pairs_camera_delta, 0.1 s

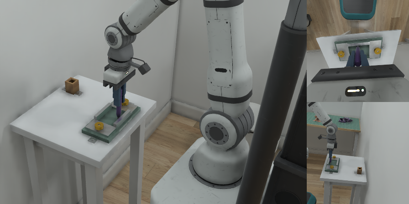R -106 -5 1251, -6 82 56, -46 47 -75, 15. Base. Camera 803, 5 -82 -57

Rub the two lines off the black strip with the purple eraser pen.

position x=+13 y=-12 z=+22 rotation rx=+0.5 ry=+0.3 rz=-0.3 grip=-15
